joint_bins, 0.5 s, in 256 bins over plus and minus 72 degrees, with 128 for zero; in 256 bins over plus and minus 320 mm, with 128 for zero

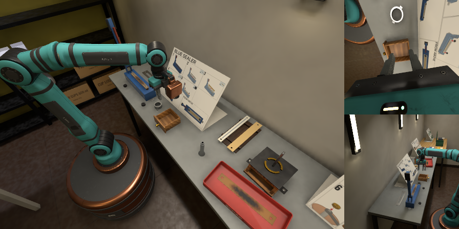R joints 47 -14 111 -1 82 58, 372 -332 156, -1 -1 -100, 97 -25 0, 38. Base. Camera -87 -796 710, 50 46 -74, 60 -80 -9

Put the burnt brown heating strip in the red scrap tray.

93 122 133 128 130 165 87 128 128 128
